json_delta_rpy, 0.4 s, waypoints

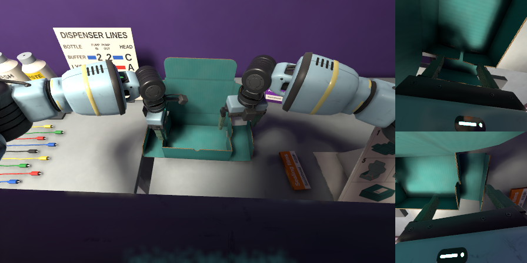R 499 -123 126, 1 6 -100, 18 -98 -6, 110. L 505 143 87, 3 0 -100, -100 2 -3, 77. Base. Head 2 56. Camera 145 2 592, 56 2 -83, 4 -100 0

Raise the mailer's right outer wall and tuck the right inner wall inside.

{"right": {"position": {"x": 10.1, "y": -28.7, "z": -34.6}, "rotation": {"roll": -0.1, "pitch": 0.4, "yaw": -11.8}}, "left": {"position": {"x": -1.3, "y": 1.1, "z": -12.8}, "rotation": {"roll": 0.4, "pitch": 0.7, "yaw": -0.1}, "grip": 0.71}, "base": {"forward": -0.1, "left": 0.0, "turn_left": 0.0}}
